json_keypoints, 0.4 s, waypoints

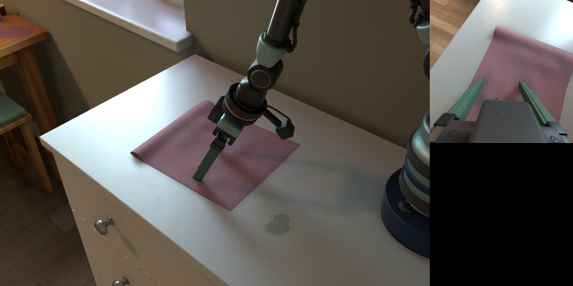R 368 -154 966, 42 -18 -89, -39 -92 0, 80. Camera 334 549 1573, 2 -78 -63, -100 1 -5
{"arm": {"points": [317.2, -132.9, 1073.0, 387.2, -108.0, 966.3, 348.4, -200.1, 966.2]}}

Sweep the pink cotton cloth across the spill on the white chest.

{"arm": {"points": [268.4, -124.4, 1076.2, 322.2, -93.6, 961.9, 280.6, -184.5, 961.6]}}
